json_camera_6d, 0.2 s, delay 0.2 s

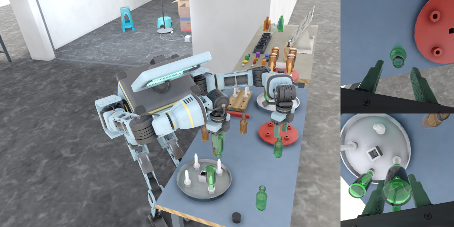R 209 122 1231, 11 84 54, 64 -47 61, 40. L 514 86 1333, 10 84 53, 78 -40 48, 50. Base. Camera 995, -11 -83 -54
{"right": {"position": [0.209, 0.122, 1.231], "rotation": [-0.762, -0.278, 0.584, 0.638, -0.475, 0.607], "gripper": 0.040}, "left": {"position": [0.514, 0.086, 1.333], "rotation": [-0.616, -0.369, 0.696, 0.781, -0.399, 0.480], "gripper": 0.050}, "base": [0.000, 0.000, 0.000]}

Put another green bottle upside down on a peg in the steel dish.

{"right": {"position": [0.214, 0.146, 1.247], "rotation": [-0.762, -0.277, 0.585, 0.638, -0.475, 0.607], "gripper": 0.031}, "left": {"position": [0.514, 0.086, 1.333], "rotation": [-0.616, -0.369, 0.696, 0.781, -0.399, 0.480], "gripper": 0.050}, "base": [0.000, 0.000, 0.000]}
